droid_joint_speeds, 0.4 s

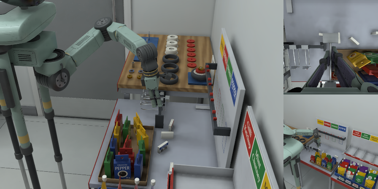R joints -64 109 81 117 78 83 -56, 689 13 163, 19 0 -98, 0 -100 0, 3. Torso joints 614. Base. Camera 767 -1146 918, -11 85 -52, 99 12 0

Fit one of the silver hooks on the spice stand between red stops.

[0.67, 0.04, -0.03, -0.57, -0.03, 0.26, -0.11, 1.00, 0.000, 0.000, 0.000, 0.000]
